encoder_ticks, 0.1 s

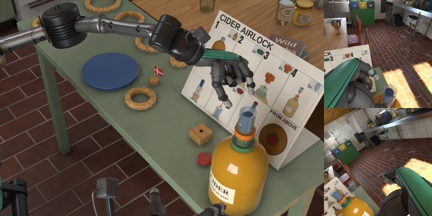R joints 34 44 38 122 70 -92 67, 481 -377 383, 51 74 -44, 82 -57 0, 96, tips 15 -12 123, 21 106 124, 4 106 125, -13 107 122, -28 104 102. L joints 111 6 -75 63 58 -67 93, 697 -112 342, 24 -57 -79, -94 -35 -3, 34, tips 15 -13 124, 15 -81 126, 6 -43 74, -10 -40 65, -22 -39 59. Torso joints 176. Camera 306 -824 1061, 20 69 -69, 96 -29 0
2440,2545,2485,3434,2843,1002,2815,96,15,-12,123,21,106,124,4,106,125,-13,107,122,-28,104,102,3316,2116,1189,2761,2703,1284,3102,34,15,-13,124,15,-81,126,6,-43,74,-10,-40,65,-22,-39,59,176

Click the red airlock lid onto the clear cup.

2439,2545,2486,3433,2843,1002,2815,96,15,-12,123,21,106,124,4,106,125,-13,107,122,-28,104,102,3284,2214,1170,2900,2684,1275,3158,41,16,-9,124,15,-86,126,6,-43,74,-10,-40,66,-21,-39,60,176
